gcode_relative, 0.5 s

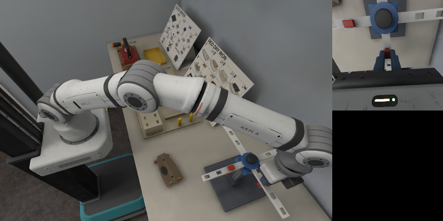R 628 -446 251, 0 1 -100, 100 1 0, 13. Base. Camera 305 -519 811, 16 60 -78, 95 -31 -4

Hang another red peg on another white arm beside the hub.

G91 G1 X-0.5 Y0.1 Z-9.4 A0.0 B0.0 C0.0 S0.0
